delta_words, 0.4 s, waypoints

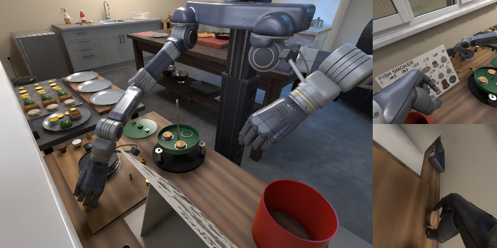R -313 554 380, -49 87 -10, 21 0 -98, 30, tips 15 16 124, 15 78 126, 6 44 74, -10 40 66, -21 39 59. L 155 302 379, -19 93 33, 86 0 50, 9, tips 15 -30 124, 15 -64 126, 6 -44 74, -10 -40 66, -21 -39 60. Base. Camera 582, 0 56 83, 100 0 0

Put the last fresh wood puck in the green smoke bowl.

R left 1 down 2 near 1 tipaway 0 close 10t500506500i500490500m500500500r500501500l500500500 L right 0t500500500i500500500m500501500r500500500l500500499 B500500500
